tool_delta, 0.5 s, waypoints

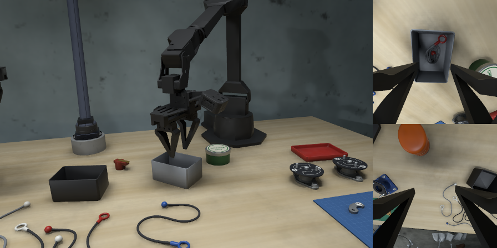R -421 123 487, -2 100 -2, 94 3 35, 66. L -22 223 572, 1 100 3, 53 -3 85, 51. Camera 299, -1 28 96, 100 3 0

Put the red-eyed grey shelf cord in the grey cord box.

R500500500500500500500 L501537423503500500515
